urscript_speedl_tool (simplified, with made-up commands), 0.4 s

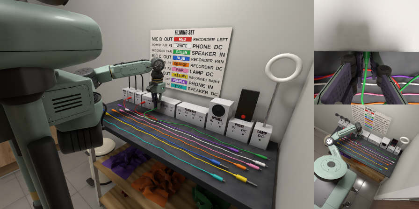R 11 347 849, 3 100 4, 79 -1 -62, 10. Base. Camera 1252, 1 37 93, 100 -3 0

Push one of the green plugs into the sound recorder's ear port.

speedl(in_tool([-0.019, 0.000, -0.001, 0.00, 0.00, 0.00]), a=5)
rq_move(255)
set_base([0.001, 0.000, -0.001])
